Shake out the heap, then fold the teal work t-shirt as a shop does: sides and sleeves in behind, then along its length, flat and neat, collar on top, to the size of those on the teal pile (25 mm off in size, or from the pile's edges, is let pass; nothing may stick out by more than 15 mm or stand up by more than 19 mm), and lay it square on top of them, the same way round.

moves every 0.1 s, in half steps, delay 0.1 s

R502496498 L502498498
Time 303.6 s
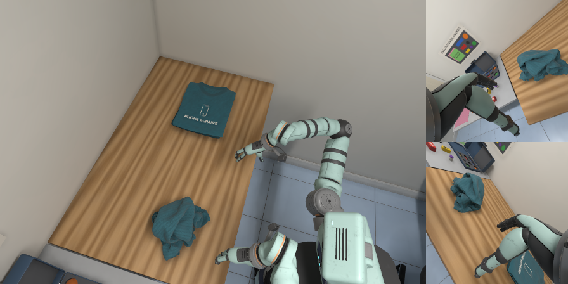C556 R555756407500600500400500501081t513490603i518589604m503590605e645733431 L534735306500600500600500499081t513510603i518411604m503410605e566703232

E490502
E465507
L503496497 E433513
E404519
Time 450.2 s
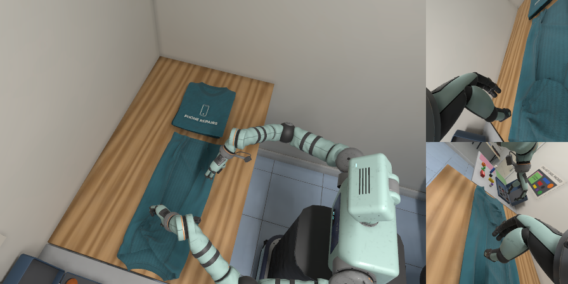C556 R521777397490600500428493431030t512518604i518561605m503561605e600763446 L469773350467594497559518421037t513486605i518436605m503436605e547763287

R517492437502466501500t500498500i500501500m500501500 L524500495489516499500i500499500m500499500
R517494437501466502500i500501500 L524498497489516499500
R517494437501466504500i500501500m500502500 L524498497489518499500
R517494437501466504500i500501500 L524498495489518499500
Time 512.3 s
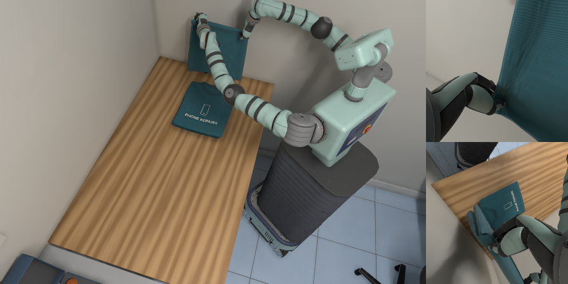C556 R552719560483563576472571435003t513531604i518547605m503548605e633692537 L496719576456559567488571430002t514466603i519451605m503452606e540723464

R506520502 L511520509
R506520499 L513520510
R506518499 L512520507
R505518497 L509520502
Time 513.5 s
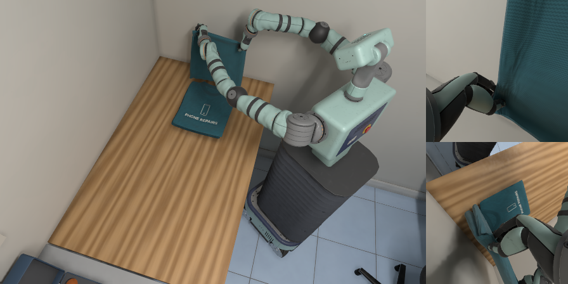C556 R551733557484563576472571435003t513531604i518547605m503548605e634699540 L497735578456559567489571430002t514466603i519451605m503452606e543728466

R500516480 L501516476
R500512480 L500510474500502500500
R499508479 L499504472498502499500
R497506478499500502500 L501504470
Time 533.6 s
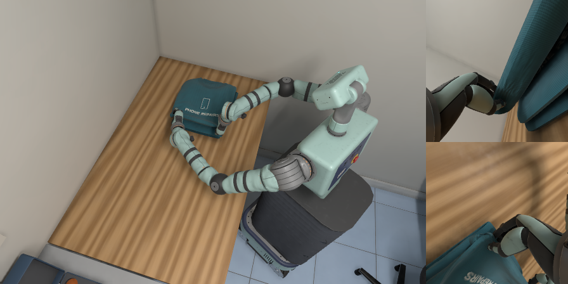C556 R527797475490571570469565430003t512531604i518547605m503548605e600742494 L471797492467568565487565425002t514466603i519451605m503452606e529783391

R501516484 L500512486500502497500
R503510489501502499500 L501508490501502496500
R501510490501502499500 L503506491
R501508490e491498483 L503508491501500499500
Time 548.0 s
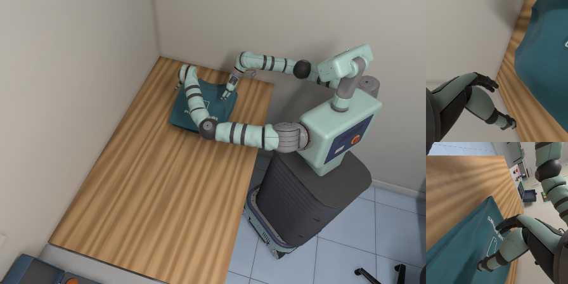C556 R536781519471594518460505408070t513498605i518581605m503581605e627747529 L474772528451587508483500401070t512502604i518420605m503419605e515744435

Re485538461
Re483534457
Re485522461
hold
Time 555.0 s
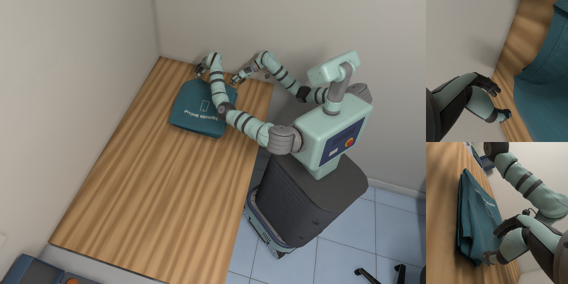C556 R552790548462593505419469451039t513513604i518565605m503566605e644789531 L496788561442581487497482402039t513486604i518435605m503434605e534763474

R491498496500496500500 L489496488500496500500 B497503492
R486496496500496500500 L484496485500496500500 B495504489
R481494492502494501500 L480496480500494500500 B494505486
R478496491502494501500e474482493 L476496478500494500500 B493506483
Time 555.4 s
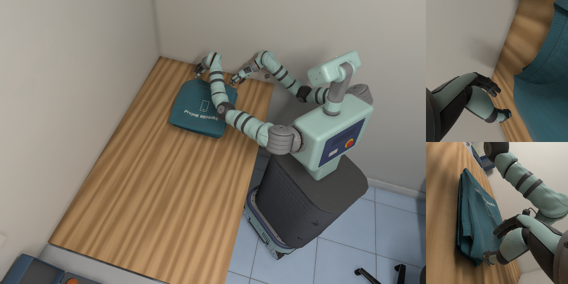C556 R552790548463593505419470450039t513513604i518565605m503566605e644787529 L496788561443581487498482402039t513486604i518435605m503434605e534763474

R475498491500492500500 L471496478500492500500 B493506481
R473498491500492500500 L468496476500492500500 B492506480
R472496493499492502500 L470498476500492500500 B492507479
R473496492499492502500 L469496474500492500500 B492508479
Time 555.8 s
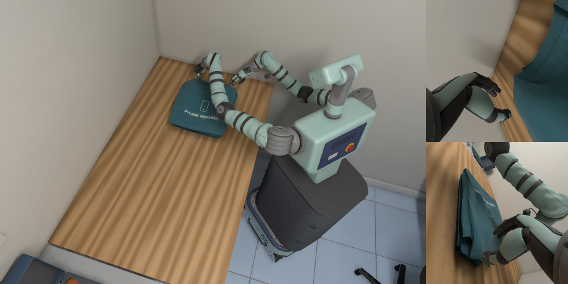C556 R552790548463593505419470450039t513513604i518565605m503566605e643782524 L496789561443581487497482402039t513486604i518435605m503434605e533763474

R472496492502492501500 L469496474500492500500 B492507479
R472496493502492501500 L470498476500492500500 B492506480
R479494494500494500500 L475496479499492502500 B492506482
R483496494500494500500 L480494482499492502500 B493506484
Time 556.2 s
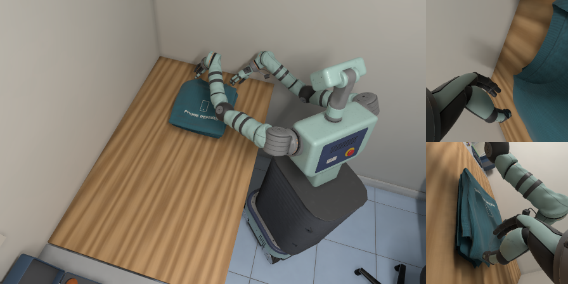C556 R551790548462592505419469450039t513513604i518565605m503566605e643776519 L496789561443581487497482402039t513486604i518435605m503434605e532763474

R485496493500494500500 L482494483500494500500 B495505487
R489496495 L486496487 B496503490
R493498497502498501500 L492498492500498500500 B497502493
L500496496
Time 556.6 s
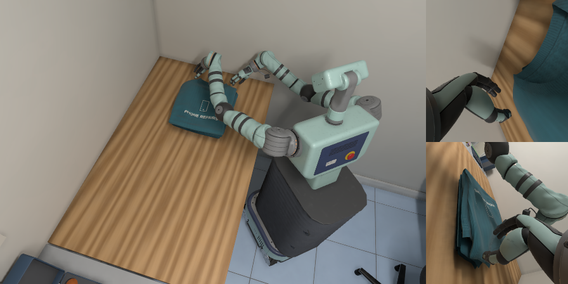C556 R551790548462593505419469451039t513513604i518565605m503566605e643772517 L496789561443581487497482402039t513486604i518435605m503434605e532763474

hold
R503496499
hold
hold
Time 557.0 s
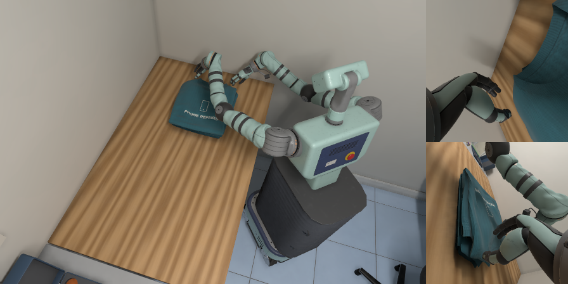C556 R551790548462592505419470450039t513513604i518565605m503566605e642772517 L496788561443581487497482402039t513486604i518435605m503434605e532763474

hold
R504502500497506503500t500499500i500501500m500501500 L502504501t500502500i500498500m500498500
R504508502493510506500t500498500i500502500m500502500 L502512505498502499500t500503500i500497500
R504512502493512506500e514514504 L501514507498504499500t500504500i500496500m500497500
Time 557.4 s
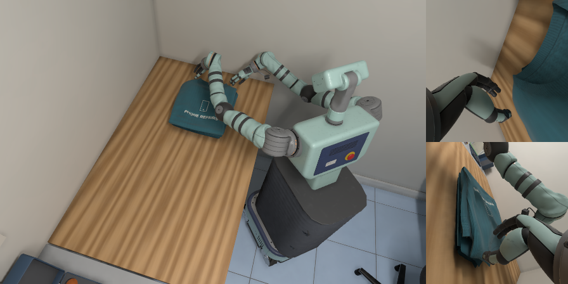C556 R551791548461592504418467454041t513513604i518566605m503567605e643774516 L496790561443581487497481402042t513488604i518433605m503433605e533763474

R504512502493512506500t500497500i500503500m500502500e515514506 L501514507i500498500
R504510502493512506500e512514503 L501514507497502501500t500504500i500497500m500497500
R504510500493512506500t500497500i500502500m500502500e511514500 L501514507497504501500t500502500
R504510500493510506500e510514498 L502514505498504499500t500504500i500496500m500496500
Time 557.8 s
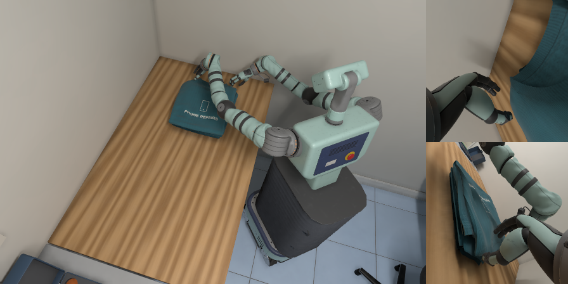C556 R551794549457590503415461464046t513510604i518569605m503569605e647778517 L495795564443581487494480402049t512492604i518430605m503430605e535762477

R504512500493510506500i500501500 L503514503
R503518499 L502518501500502500500
R501522498499502502500e505498504 L503522499
R501524498e504496506 L503524497
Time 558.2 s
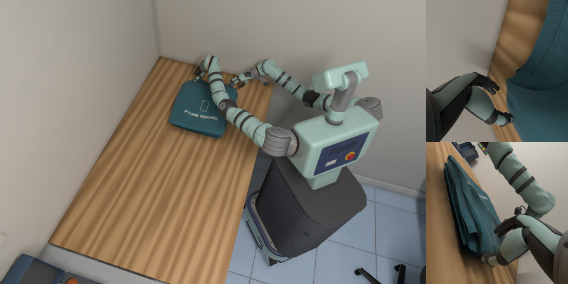C556 R551798549455589502415458469048t512509604i518569605m503570605e648781516 L495799565443581487493479402054t512494604i518427605m503427605e536762478

R503522499 L504522495
R500514496 L504514491
R498502495 L501506487
R498498495
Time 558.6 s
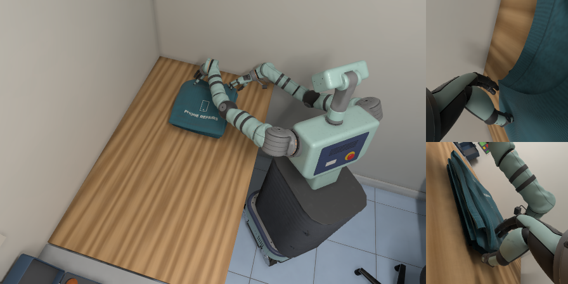C556 R550803549455589502415458469048t512509604i518569605m503570605e649781516 L494804564443581487493479402055t512494604i518427605m503427605e536765477

hold
R505496498
hold
hold
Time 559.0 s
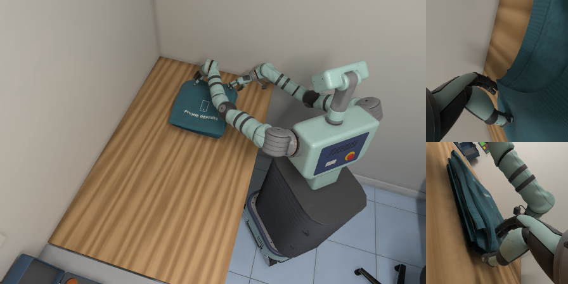C556 R550803549455589503415458469048t512509604i518570605m503570605e648781516 L494804564443581487493479402055t512494604i518427605m503427605e536765476

R500496496t500502500i500498500m500498500 L502496494t500497500i500502500m500502500
R498496495t500504500m500499500 L503496493t500495500i500503500m500501500
R498498495t501511500i500493500m500497500 L502494490t501489500i500507500m500503500
R499498493t500504500i500496500m500496500 L502494490t500495500i500505500m500505500
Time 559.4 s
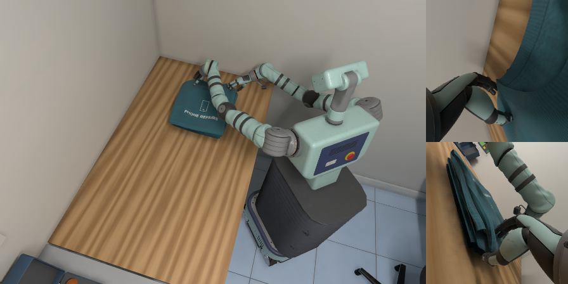C556 R549803548455589503415458469042t513513604i518567605m503568605e648781515 L494804563443581487492479402048t513490604i518430605m503429605e535766476

R499498493t500503500i500496500m500495500 L501496492t500497500i500505500m500505500
R499498493t500503500m500499500 L501496492t500497500i500499500m500505500
R499498493t501510498i500494499m500498499 L502494490i500499500m500505500
R496498494t502517497i500490498m500497499e496490505 L502494490t500495500i500505500m500502500
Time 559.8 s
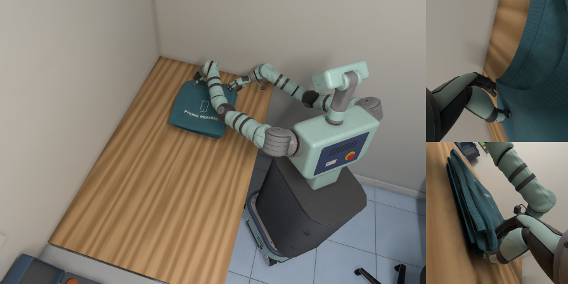C556 R548803547455589503415458469036t512515604i518562605m503564605e647781515 L494804562443581487493479402040t513485604i518431605m503435605e534767474

R496498494t502520496i500489498m500495499e497488507 L501496492t501488498i500512499m500504499
R498498495t502517496i500490498m500494499e498490506 L501496492t501483496i500514498m500505498
R500496496t501513496i500492498m500494499 L502494494t501491498i500508499m500504499
Rt500506499m500495500 L504494500t500498500m500503500
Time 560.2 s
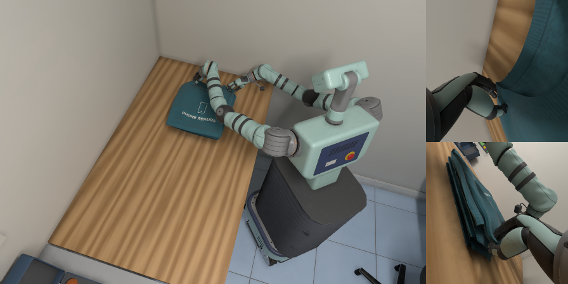C556 R547804547455589503415458469010t514533601i518551603m503559604e647780516 L494804561443581487493479402020t513473602i518440605m503439604e533767473

Ri500496500m500496500 Lt500501501i500504500m500503501
Rt500498502i500499501m500499501 L504496500
R503496499t500497502m500499501 L504496502t500498500i500503500m500503500
Rt500498501i500498500m500499500 L506496502t500496499i500504499m500503499
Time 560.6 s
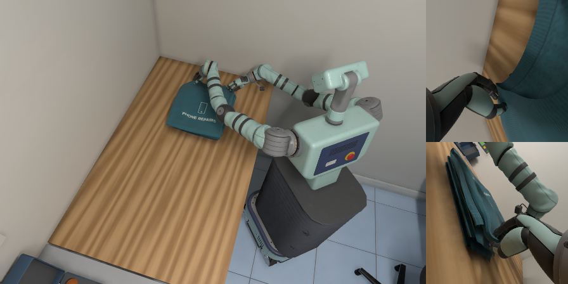C556 R547803546455589503415458469006t514534602i518551604m503555604e647779516 L494803562443581487493479402016t513472603i518445604m503443605e534766474

R503498499t500502500i500496499m500497500 Lt500495499m500503499
Rt500504499i499494499m500496500 L504494500i500503499m500503499
Rt500506498i499493498m500496499 L504494502t500497500i500502500m500502500
R503498499t500505498 Lt500497500i500502500m500502500
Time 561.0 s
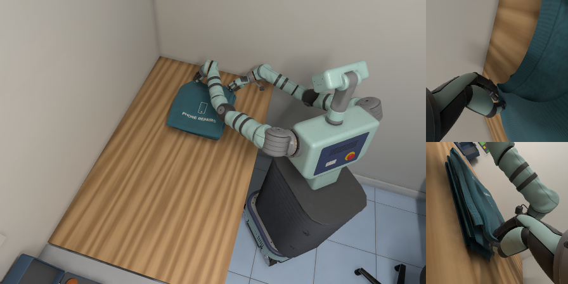C556 R547803547455589503415458469002t514535602i517549604m503551604e647779516 L494803563443581487493479402008t513468602i517449603m503446604e535766475

R503498499t500501500i500497499m500499500 Lt500497499i500503500m500502500
Rt500503499i500495499 Lt500496499i500503500m500503500
Rt500505498i500494498m500499500 Lt500496499i500503499
Rt501508497i500492497m500498499 Li500503499m500502500
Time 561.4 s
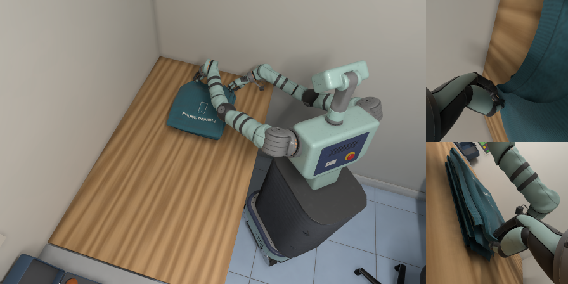C556 R547803547455589503415458469002t514535602i517549604m503550604e647779516 L494803563443581487493479402002t513465601i517451604m503449604e535766475

Rt501510497i500491497m500497499 Lt500496499i500504499m500502500
Rt501511496i499490497 Lm500502500
Rt501512495i499489496m500496499 Lt501495499i500505499m500502500
Rt501513495i499488496 Lt501494498m500502499
Ri500488495 Li499506498m500502499
Rt501513494m501496498 Lt500492497i499507498m500503499
Rt501514494i500487495
R503494497i499487495 L503494497t501491497
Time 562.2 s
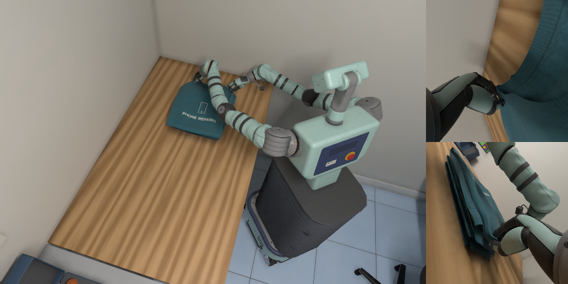C556 R547803547455589503415458469000t514536603i518549605m504549604e647779516 L494803563443581487493479402000t513464602i517452604m503454603e535766475

R502478494m500495498 L502478494i500508497m500501500
R503462493t500511495i499489496m500496499 L501462492t501490496i500509497m500501500
R500456489501498498500t500505498i499493498m500498500 L502456486t501489496m500502500
R498458484t500503499i499494498m500499500 L501458481503500499500t501489495i499510496
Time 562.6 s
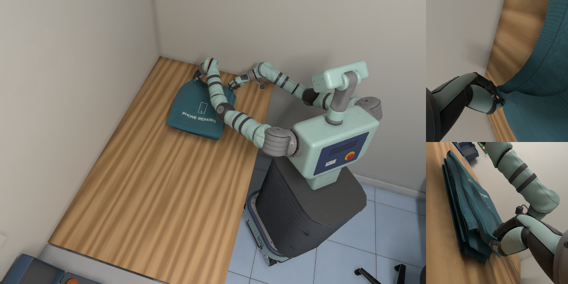C556 R546797546456590502415459469001t514535603i518548605m504549604e647778517 L494797561443581487492479402000t514463602i518452605m503456603e533765474

R499460482502498496500 L497460481503500497500t501488495i499511496
R499460482502496496500 L497460481503500497500m500502500
R499460482502496496500 L499462482503498499500t501487495i500512496
R498462484502498496500t500505498 L499464482503498499500t502486494i499512495
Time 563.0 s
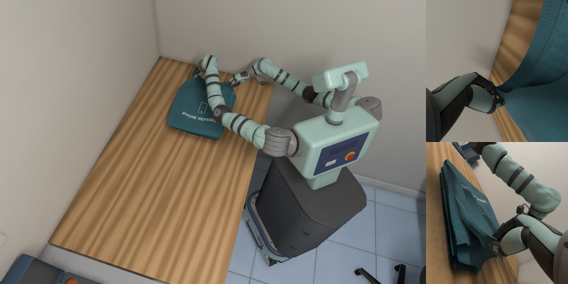C556 R545789542458591503414461466001t514535603i517548605m504549605e646774518 L493789558444582489493482402000t513463603i518452605m503457603e529765471

R500476489 L501476487i499513495m500502499
Lt502486494
hold
hold
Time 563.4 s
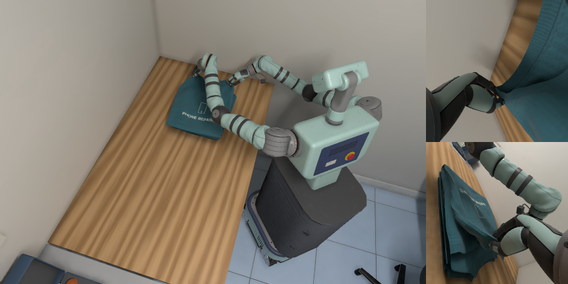C556 R545787541459591503414462466001t514535603i517548605m504549605e646773519 L492787556445583490493483402000t513463603i518452605m503458603e528764470

Lt502485493i499514494
hold
hold
Lm501502499
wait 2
R497472475502494494500 L497470475503500499500
R490448452505490489500 L490446450507500499500
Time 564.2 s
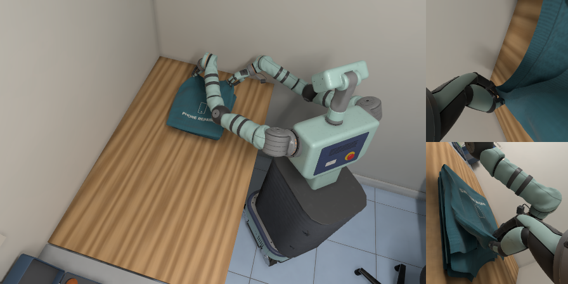C556 R544785539461592502414464464001t514535603i517548605m504549605e645772519 L492785555445583490493483402000t513462603i519452605m504458603e527765468

R485438442505488487500 L486440440510500498500
R483440441505488487500 L484440439510500496500
R484446439505488489500e473446497 L484446439508500497500
R485454437504488491500e476446496 L486454436508500497500
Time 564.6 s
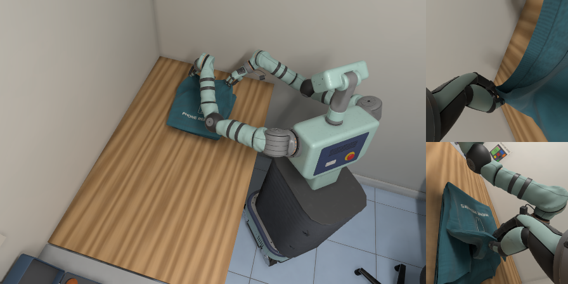C556 R540773526469595503414474455001t514535603i517548605m504549604e639761518 L488773542446584497492491401000t513462603i519452605m504458603e519766457

R485458437506486492500t500506498i500494498m500499499e475442492 L485456433508500497500
R485458433506486492500t500505498e474436489 L483458432508498497500
R483466428506488492500t500505499m500499500e472440484 L481466427508498497500
R481474425506488492500t500506498e471444477 L480474422508500497500
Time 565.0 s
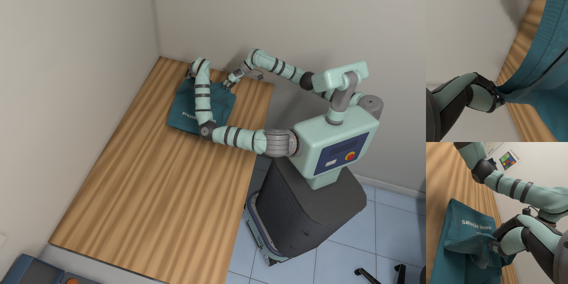C556 R536765512476597505418483446001t514534603i517548605m504548604e634748516 L484765527448586502493498400000t513462603i519452605m504458603e513766444

R480478422504488491500t500505498e467444469 L479480422508500497500
R482480430506490492500e468448463 L481480427508500497500
R492486458504494495500e480470474 L491486455
L500492485e496494488
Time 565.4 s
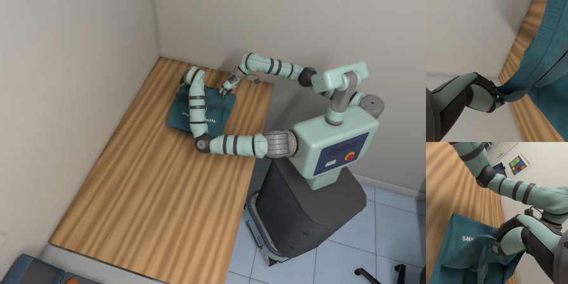C556 R532762498481598508421490440001t514534603i517548605m504548604e628738511 L480762513450586507492504400000t513462603i519452605m504458603e510767431

hold
hold
hold
hold
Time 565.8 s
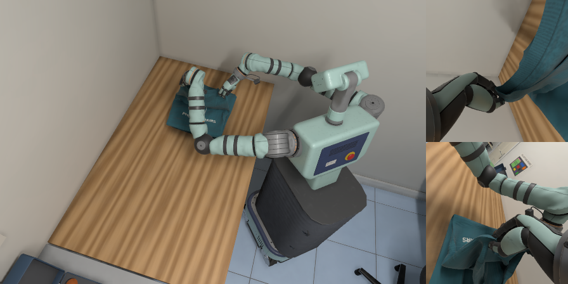C556 R532762498481598507421490439001t514534603i517548605m504548604e628738511 L480762514450586507492503400000t513462603i519452605m504458603e510766430

R502496494 L502496496
R504496495 L501496498
hold
hold
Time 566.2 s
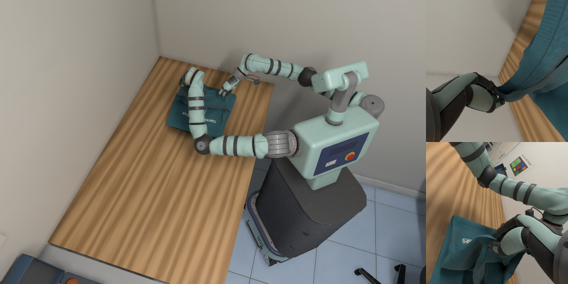C556 R532762497481598507421490439001t514534603i517548605m504548604e628738511 L479762513450586507492503400000t513462603i519452605m504458603e510766430

hold
L503496497
hold
B499501500
B493506500
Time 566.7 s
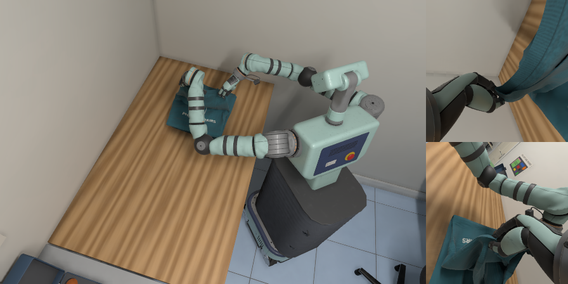C556 R532762497481598507421490439001t514534603i517548605m504548604e628738510 L479762513450586507492503400000t513462603i519452605m504458603e510766430

B483514500
B472522500
B464529500
B458535500
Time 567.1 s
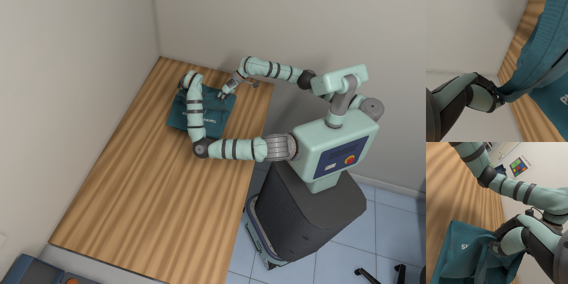C556 R529762487481598507421489439001t513534603i517548605m504548604e624738496 L476762503450586506492503400000t513462603i519452605m504458603e506766415

B454538500
B453537500
B456535500
B461532500
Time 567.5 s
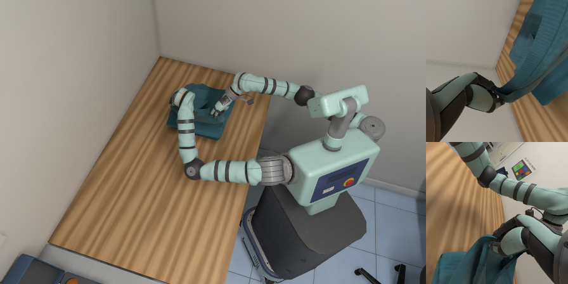C556 R521762461482598508421490439001t513534603i517548605m504548604e617738472 L468762476450587507492504400000t513462603i519452605m504458603e499766391

L505496504500500500500 B468527500
B476519500
B486511500
L507496505
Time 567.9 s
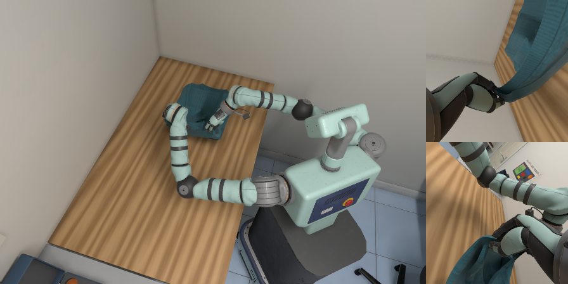C556 R516762445482598508421490439001t513534603i517548605m504548604e613738458 L464762460451587507492504400000t513462603i519452605m504458603e495766378

hold
hold
hold
hold
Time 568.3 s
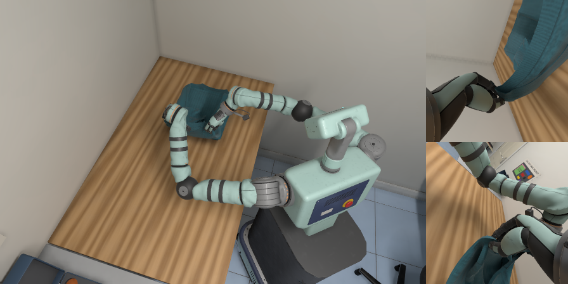C556 R517762446481598507421489440001t513534603i517548605m504548604e613738458 L464762462450587507492503400000t513462603i519452605m504458603e494766378

hold
hold
hold
hold
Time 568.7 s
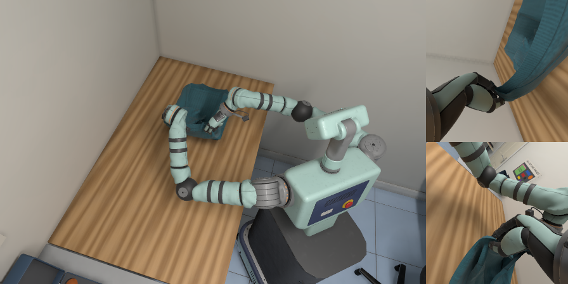C556 R517762445481598508421490439001t513534603i517548605m504548604e613738458 L464762460450587507492504400000t513462603i519452605m504458603e494766378

hold
hold
R505496498 L504496500 B500500501
R507496503500502500500 L508496506500502500500 B500500503
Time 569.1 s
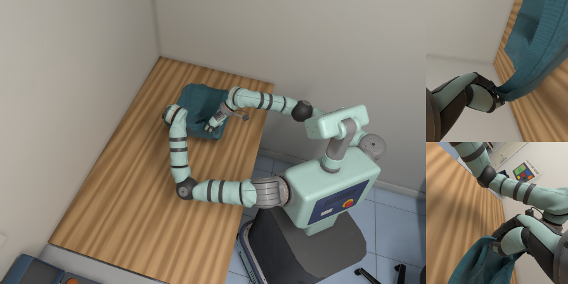C556 R517762445481598507421490439001t513534603i517548605m504548604e613738458 L464762461450587507492503400000t513462603i519452605m504458603e494766378

R510498508 L511496511 B500500505
R513498510500502500500 L511496515500502500500 B500500507
R515496511500504500500 L514494519500504500500 B500500509
R516496513500504500500 L517496521500504500500 B500500510
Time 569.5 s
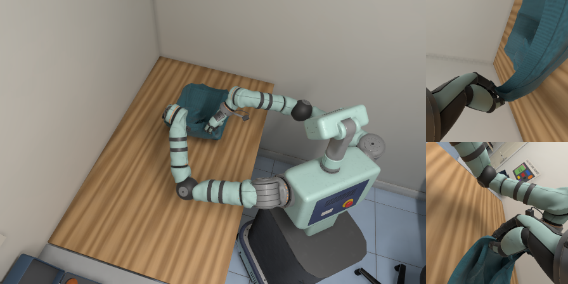C556 R517762445481598507421490439001t513534603i517548605m504548604e613738459 L464762461451587507492503400000t513462603i519452605m504458603e495766378

R517496516500504500500 L520496524502506501500 B500500512
R518496519500506500500 L522496530502506501500 B500500513
R519496520500506500500 L522496532500506500500 B500500515
R522498524500506500500 L525496536500506500500 B500500516
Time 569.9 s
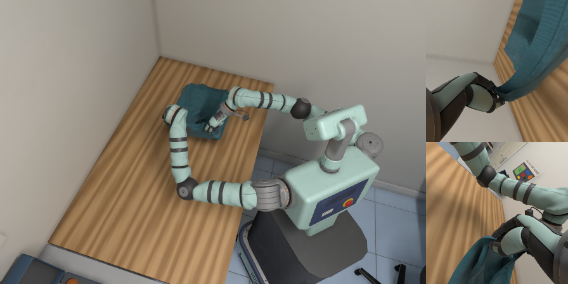C556 R517762445482598507421490440001t513534603i517548605m504548604e612739464 L464762461450587507492504400000t513462603i519452605m504458603e495766378

R523498527500508500500 L526496537500508500500 B500500517
R524496528500508500500 L529494540502508501500 B500500519
R526496527500508500500 L530496543502508501500 B500500520
R528496529500508500500 L530496546500508500500 B500500521
